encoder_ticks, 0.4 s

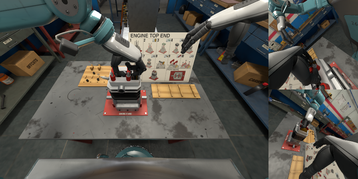R joints 123 67 -79 117 115 -76 -4, 431 -216 329, 0 0 -100, 50 87 0, 96, tips 16 -12 123, 21 105 124, 4 106 126. L joints 118 35 -87 115 112 -59 -8, 407 19 260, -1 1 -100, -4 100 1, 14, tips 18 -26 107, 17 -67 107, 6 -43 73. Torso joints 214. Base. Head 0 55. Camera 181 0 496, 57 0 -82, 0 -100 0
3452,2812,1148,3383,3361,1187,2001,96,16,-12,123,21,105,124,4,106,126,3387,2447,1056,3354,3322,1375,1956,14,18,-26,107,17,-67,107,6,-43,73,214,0,0,2048,2049,2673

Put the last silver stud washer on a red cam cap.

3452,2812,1148,3383,3361,1187,2001,96,16,-13,123,21,106,124,4,107,126,3400,2444,1075,3338,3345,1352,1951,13,18,-26,107,17,-66,108,6,-44,73,214,0,0,2048,2048,2674
